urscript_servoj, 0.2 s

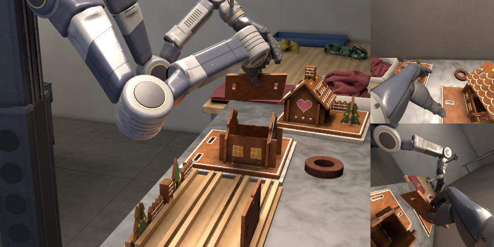R joints 31 51 -72 87 96 -48 -71, 491 76 247, 29 50 -81, -15 87 48, 2, tips 17 38 124, 21 56 123, 3 54 121, -10 40 66, -21 39 60. L joints 25 29 6 102 34 -98 5, 512 281 255, 9 -50 -86, -99 -17 0, 96, tips 15 12 123, 21 -106 124, 4 -106 125, -13 -107 122, -28 -104 102. Torso joints 707. Base. Camera 415 -1183 559, -8 94 -33, 100 8 0
servoj([0.5428, 0.8870, -1.2630, 1.5232, 1.6748, -0.8422, -1.2373]) # right
rq_move(250) # right
set_thumb([0.017, 0.038, 0.124]) # right
set_index([0.021, 0.056, 0.123]) # right
set_middle([0.003, 0.054, 0.121]) # right
set_ring([-0.010, 0.040, 0.066]) # right
set_little([-0.021, 0.039, 0.060]) # right
servoj([0.4327, 0.5053, 0.0981, 1.7869, 0.5882, -1.7176, 0.0855]) # left
rq_move(0) # left
set_thumb([0.015, 0.012, 0.123]) # left
set_index([0.021, -0.106, 0.124]) # left
set_middle([0.004, -0.106, 0.125]) # left
set_ring([-0.013, -0.107, 0.122]) # left
set_little([-0.028, -0.104, 0.102]) # left
set_torso([0.707])
set_base([0.000, 0.000, 0.0000])

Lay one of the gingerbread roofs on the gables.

servoj([0.5386, 0.7865, -1.3158, 1.5564, 1.5000, -0.6430, -1.0983]) # right
rq_move(255) # right
set_thumb([0.018, 0.050, 0.120]) # right
set_index([0.021, 0.050, 0.121]) # right
set_middle([0.004, 0.049, 0.119]) # right
